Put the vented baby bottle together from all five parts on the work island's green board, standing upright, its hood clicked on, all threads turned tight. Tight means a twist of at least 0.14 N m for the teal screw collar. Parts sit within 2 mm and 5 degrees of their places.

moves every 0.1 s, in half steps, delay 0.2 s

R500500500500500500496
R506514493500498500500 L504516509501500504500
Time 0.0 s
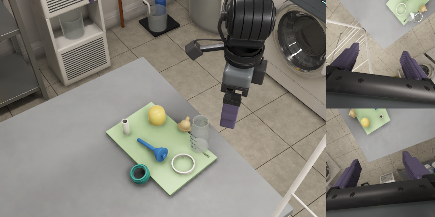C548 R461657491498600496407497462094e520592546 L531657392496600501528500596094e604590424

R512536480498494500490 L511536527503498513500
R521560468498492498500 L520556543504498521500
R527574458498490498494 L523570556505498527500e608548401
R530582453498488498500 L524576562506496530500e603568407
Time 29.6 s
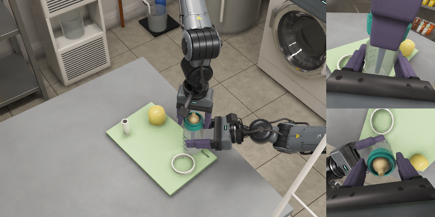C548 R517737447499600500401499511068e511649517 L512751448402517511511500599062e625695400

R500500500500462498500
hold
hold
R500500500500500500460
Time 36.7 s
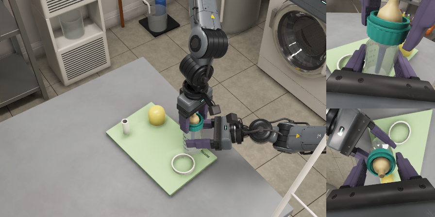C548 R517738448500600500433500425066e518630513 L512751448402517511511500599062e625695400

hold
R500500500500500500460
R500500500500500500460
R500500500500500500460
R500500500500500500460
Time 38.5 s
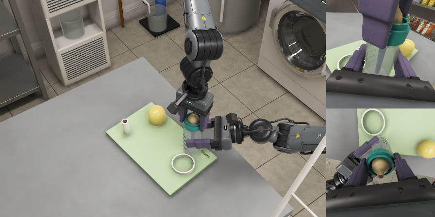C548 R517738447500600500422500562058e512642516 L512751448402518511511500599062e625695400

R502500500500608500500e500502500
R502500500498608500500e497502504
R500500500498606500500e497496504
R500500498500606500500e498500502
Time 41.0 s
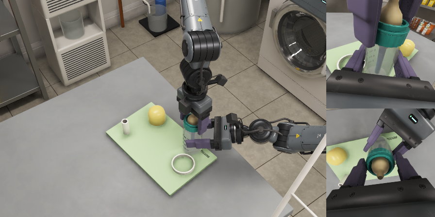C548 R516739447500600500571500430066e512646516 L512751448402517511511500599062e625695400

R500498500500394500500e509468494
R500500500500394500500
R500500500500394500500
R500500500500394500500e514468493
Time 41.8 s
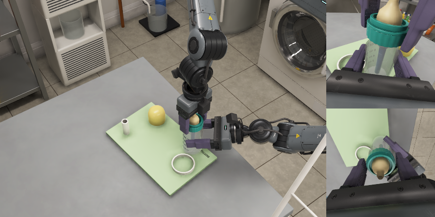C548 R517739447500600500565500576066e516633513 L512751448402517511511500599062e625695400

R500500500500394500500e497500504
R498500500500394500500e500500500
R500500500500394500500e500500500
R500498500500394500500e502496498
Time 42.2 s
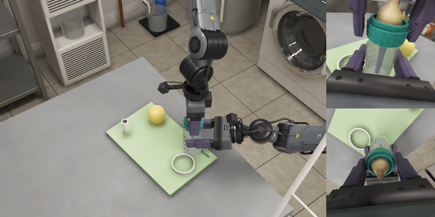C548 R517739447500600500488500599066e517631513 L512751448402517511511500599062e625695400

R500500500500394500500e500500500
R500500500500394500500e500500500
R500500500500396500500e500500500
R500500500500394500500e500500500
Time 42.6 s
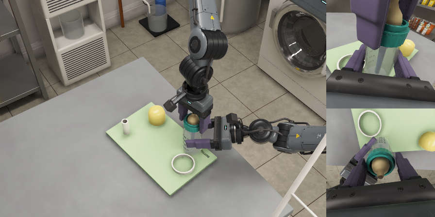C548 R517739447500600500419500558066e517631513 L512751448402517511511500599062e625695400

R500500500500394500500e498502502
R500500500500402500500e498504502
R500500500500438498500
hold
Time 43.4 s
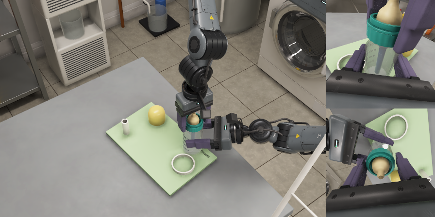C548 R517739447500600500411500455066e517631513 L512751448402517511511500599062e625695400

hold
R500500500500500500497
R500500500500500500497
hold
R500500500500500500497
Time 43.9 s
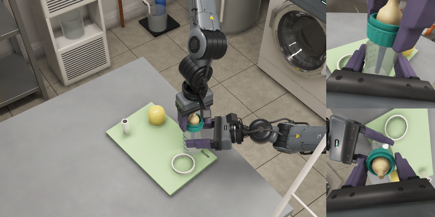C548 R517739447500600500411500455062e517631513 L512751448402517511511500599062e625695400

hold
R500500500500500500497
R500500500500508500500
R500502500500546500500
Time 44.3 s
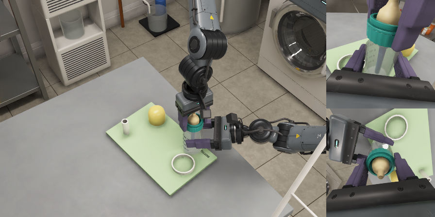C548 R517739447500600500411500455059e517631513 L512751448402517511511500599062e625695400

R500502500500586500500
R500502500500604500500
R500502500500606500500
R500502500500606500500
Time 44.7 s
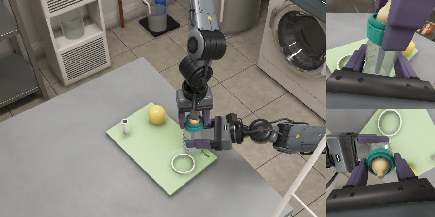C548 R517739447500600500401500488059e516634514 L512751448402517511511500599062e625695400

R500502500500606500500
R500502500500606500500
R500502500500606500500e493518505
R500502500500608500500e495508503
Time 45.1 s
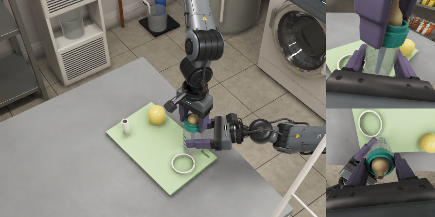C548 R517739447499600500431500572059e513641516 L512751448402517511511500599062e625695400

R500502500500606498500e500500500
R500502500500606498500e500504500
R500502500500606500500e500502500
R500502500500606500500e500498500
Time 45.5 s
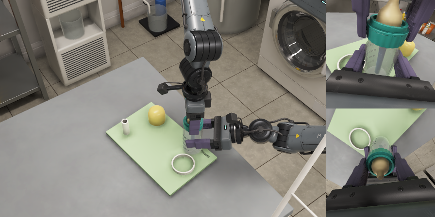C548 R516739447500600500506500600059e512644516 L512751448402518510511501599062e625695400

R500502500500606500500e500500500
R500502500500606500500e500502500
R500502500500606500500e500498500
R500502500500606500500e500502500
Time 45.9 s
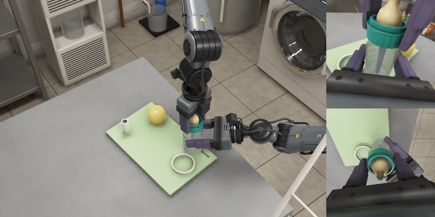C548 R516739447500600500570500571059e512644516 L512751448402517511511501599062e625695400

R500502500500606500500e500502500
R500502500500606500500e500502500
R500500500500606500500e500502500
R500500500500606500500
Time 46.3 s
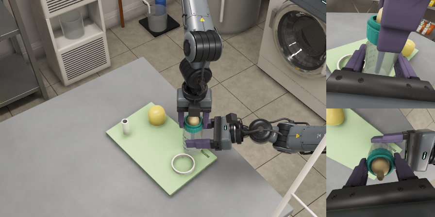C548 R516739447500600500600500496059e512644516 L512751448402518511511500599062e625695400

R500500500500600500500
R500500500498562500497 L498500498500498500500
R502500498500522500500
hold
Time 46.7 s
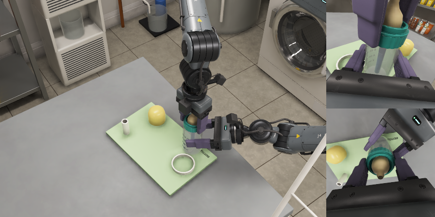C548 R516739448500600500564500423059e511647516 L512752448402517512512500599062e625694400

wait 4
R500500500500502500510
hold
hold
hold
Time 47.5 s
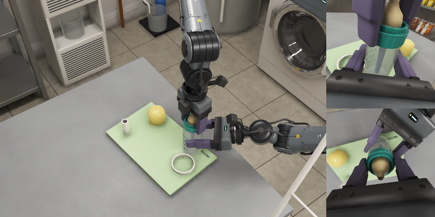C548 R516739447500600500561500421058e511648516 L512751448402517512512500599062e625694400

hold
hold
R500500500500476500500e498488500
R500500500500432500500
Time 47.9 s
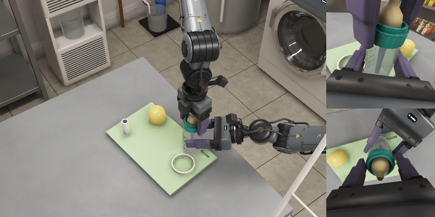C548 R516739447500600500561500420068e511648516 L512752448402517511511500599062e625694400

R500500500500402500500
R500500500500394500500e507466495
R500500500500394500500
R500498500500392500500
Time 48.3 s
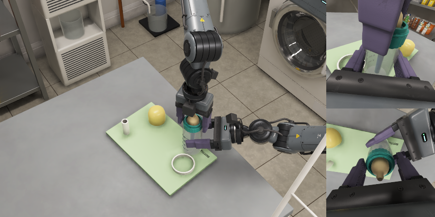C548 R517740447500600500593500464068e512645516 L512752448402517511511500599062e625695400

R500500500500392500500
R500500500500394500500e514468491
R500500500500394500500
R498498500500392500500
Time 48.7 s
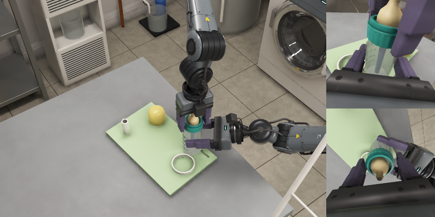C548 R517740447500600500589500545068e514638514 L512752448402517511511500599062e625695400

R500500500500392500500e509486494
R500500500500394500500e502494500
R500486500500412500500
R500462500500442500500
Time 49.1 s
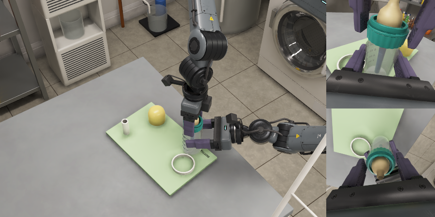C548 R517739447500600500536500593068e517632513 L512752448402517511511500599062e625695400

R500444500500462500500
R500436500500466500500
R494438507497466504500
R484450519494470509500
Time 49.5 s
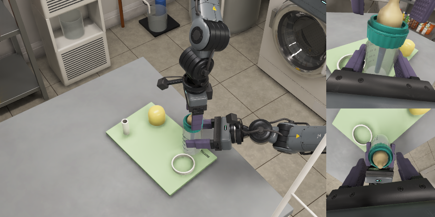C548 R517730447500600500483500598068e518625514 L512752448402517511511500599062e625695400

R475462532489472516500
R470472539486474520500
R467484542483478521503e468472565
R469498543482478521500e459494569
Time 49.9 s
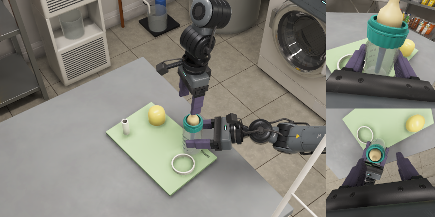C548 R513720453491599493460503591068e517614521 L512752448402517511511500599062e625695400

R468518545482476521500e461506563
R468540545483476523500e456528558
R471554543483478523500e445558562
R471560543482478521500e437584577
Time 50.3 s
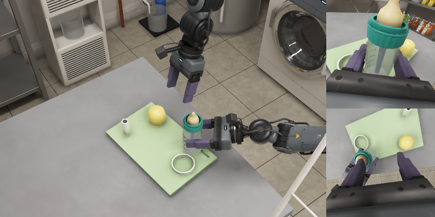C548 R505721462477594476443507582071e510611536 L512751448402517511511500599062e625695400

R469562543482478521503e441598590
R469564543481478523500e451610600
R471564543481476523500e466614620
R471564543481476523500e482614629
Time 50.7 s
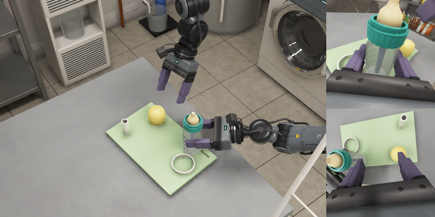C548 R499735472468585459428506569074e497628553 L512751448402517511511500599062e625694400

R472556539484480519500e501598616
R477544532487484516500e511572588
R484526519489488512500e511544557
R493510507e505518526
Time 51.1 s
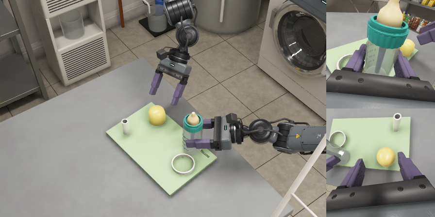C548 R493748481463574444418501557074e493652579 L512752448402518511511500599062e625694400

hold
hold
hold
R494516491e501518496
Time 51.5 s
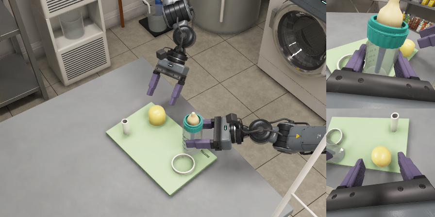C548 R491751483462571441415500553074e494657586 L512752448402517511511500599062e625695400

R490534480e503540484
R489544475
R486542477
R486536479
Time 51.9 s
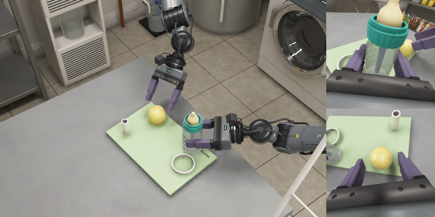C548 R490756480463571440415500553074e495662585 L512752448402517511511500599062e625695400

R489530483500500500494
R493524486
R494518491
R497510495
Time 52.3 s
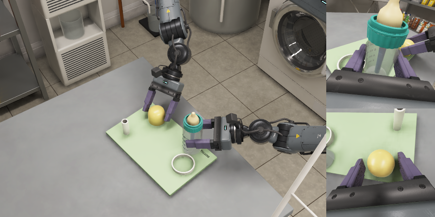C548 R487763476462571441415500553074e495667578 L512752448402517511511500599062e625695400

R500504500
hold
R500500500500500500460
R500500500500500500460
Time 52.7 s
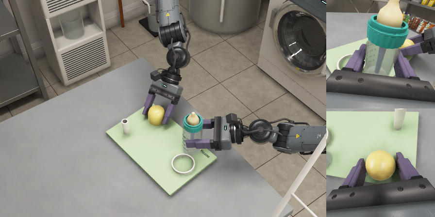C548 R487765475462571440415500553068e495668576 L512752448402517511511500599062e625695400

R500500500500500500460
R500500500500500500490
R500500500500500500490
R500500500500500500490
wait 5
R500476498
R505452497
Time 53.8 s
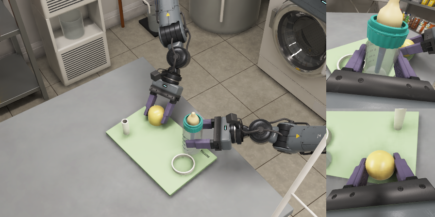C548 R487765475462571440415500553057e495668576 L512752448402517511511500599062e625695400

R515436487
R528424475
R533420470e493462482
R535418470e492460478
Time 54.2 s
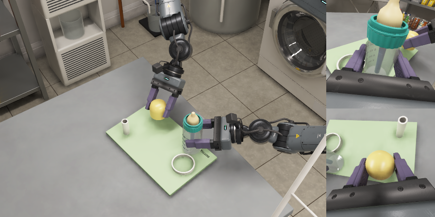C548 R489754473462571440415500553057e494664578 L512752448402517511511500599062e625695400

R537418469e496464471
R537418469e497462465
R535420470e496458460
R532424472
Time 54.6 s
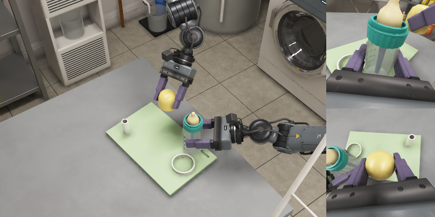C548 R497736466462571440415500553057e493656574 L512752448402517511511500599062e625695400

R527440477
R518458483
R508480491
hold
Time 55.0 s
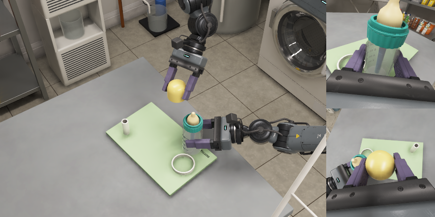C548 R504721461462571440415500553057e493648566 L512752448402517511511500599062e625695400

R500500500
hold
R502500498
R514502482498500502500
R523502466496500501500
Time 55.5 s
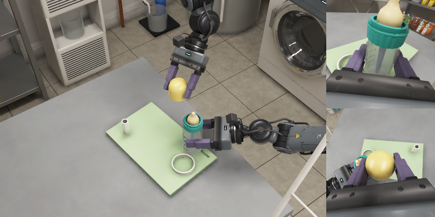C548 R504719460462571440415500553057e493646564 L512752448402517511511500599062e625695400

R532502455495500503500
R534504454495500505500
R533510456493500505500e511510445
R530520461491500504500
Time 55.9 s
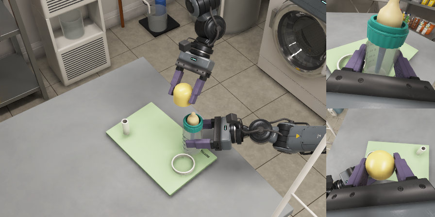C548 R509719454461569439415500553057e494648556 L512752448402517511511500599062e625695400

R521532478491500504500
R511538496491500504500
R503534505493500505500
R500524502
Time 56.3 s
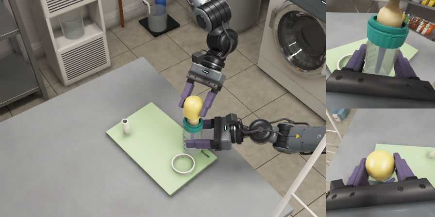C548 R515724445459564435416500554057e496652547 L512752447402517511511500599062e625695400

R495514495
R494508491503500496500
R496510491514498491500
R499514496521500488500
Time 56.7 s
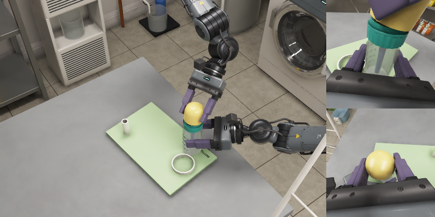C548 R515730445457561433416500554057e496655547 L512752448402517511511500599062e625695400

R498508498514502493500
R500504500505500497500
hold
hold
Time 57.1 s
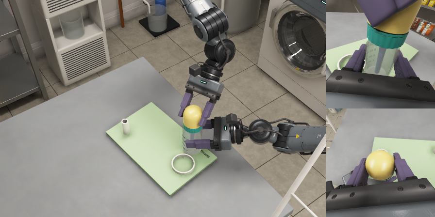C548 R514732444462571440416500554057e497655544 L512752447402518511511500599062e625695400

R500508500
R500514502
R502520502
R501526504
hold
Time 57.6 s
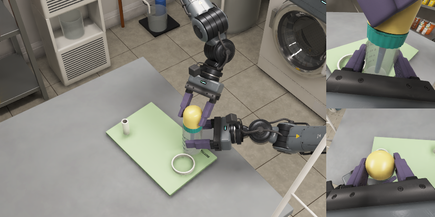C548 R514732444462571440415500553057e497656544 L512752447402518511511500599062e625695400

hold
R502516502
R502508502
R502500502
R502492502
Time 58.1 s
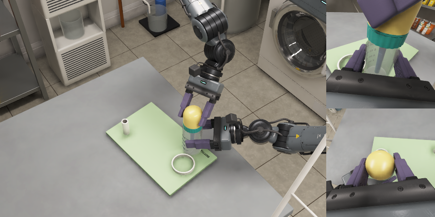C548 R514732445462570440415500553057e497656544 L512752447402518511511500599062e625695400

hold
hold
hold
R500496500
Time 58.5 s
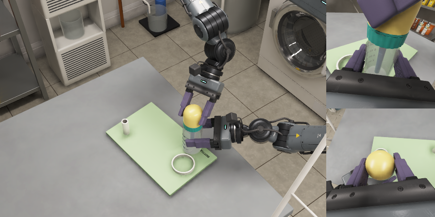C548 R515731445462571440415500553057e497656544 L512751448402517511511500599062e625695399

hold
R500500500
R500502500500500498513 L502504498500500500524
R502502500 L502504500
R500502500500500500500
hold
